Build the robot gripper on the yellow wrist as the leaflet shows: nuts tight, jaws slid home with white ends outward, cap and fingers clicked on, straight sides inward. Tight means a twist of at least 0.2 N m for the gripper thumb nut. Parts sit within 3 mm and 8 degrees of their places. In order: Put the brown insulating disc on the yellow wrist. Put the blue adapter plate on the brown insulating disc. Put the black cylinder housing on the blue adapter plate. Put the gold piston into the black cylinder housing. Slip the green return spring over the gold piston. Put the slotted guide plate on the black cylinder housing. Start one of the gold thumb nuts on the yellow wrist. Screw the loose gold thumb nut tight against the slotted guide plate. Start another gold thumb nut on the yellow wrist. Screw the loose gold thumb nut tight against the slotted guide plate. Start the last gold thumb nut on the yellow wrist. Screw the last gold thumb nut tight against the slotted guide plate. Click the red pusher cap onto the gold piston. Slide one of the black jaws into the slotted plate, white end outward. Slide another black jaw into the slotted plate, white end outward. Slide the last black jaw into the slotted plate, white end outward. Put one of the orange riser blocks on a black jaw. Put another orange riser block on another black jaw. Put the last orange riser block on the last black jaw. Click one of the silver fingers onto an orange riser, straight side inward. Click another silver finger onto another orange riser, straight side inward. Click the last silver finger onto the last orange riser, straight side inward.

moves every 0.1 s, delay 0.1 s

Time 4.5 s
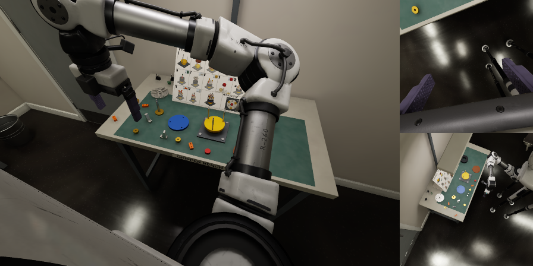C550 R444575329500600500593500463110e531542326 E523550

hold
B501501500
B502505501
B504510502
B507516503
B509521504
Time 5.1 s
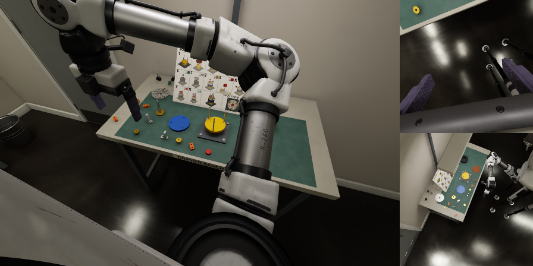C550 R444575329500600500593500463110e530542327 E523549

B511527504
B513531505
B515535506
B516538507
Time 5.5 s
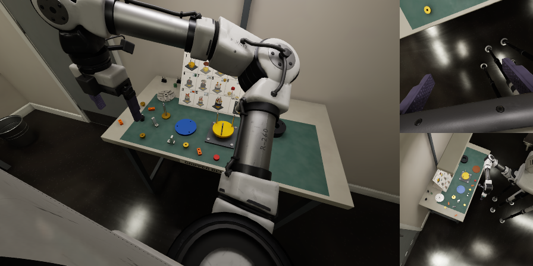C550 R444575329500600500593500463110e529542328 E523549

B517541507
B518543507
B519544507
B519546508
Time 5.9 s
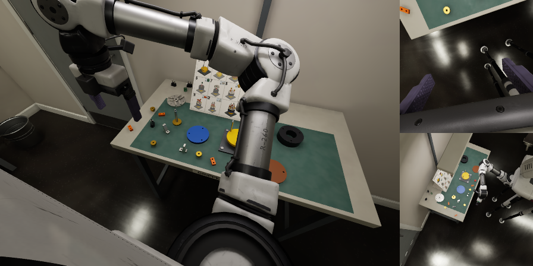C550 R444575329500600500593500463110e529542328 E523550

B519547508
B519547508
B519545508
B519543508
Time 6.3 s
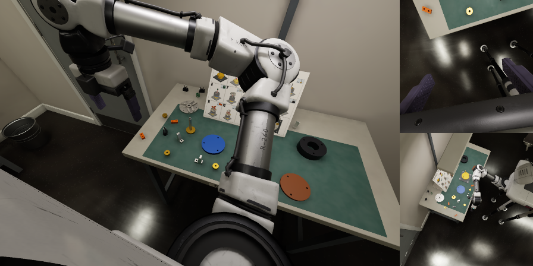C550 R444575329500600500593500463110e529542328 E523550

B518541507
B516539506
B515536506
B513532506
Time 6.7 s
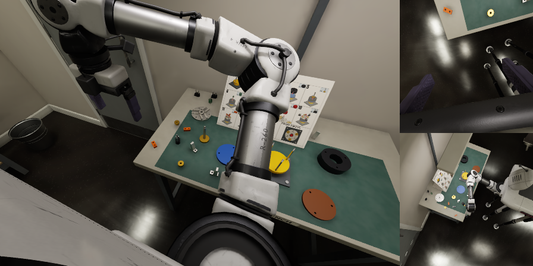C550 R444575329500600500593500463110e529542327 E523550

B512528505
B510523504
B508518503
B505512502
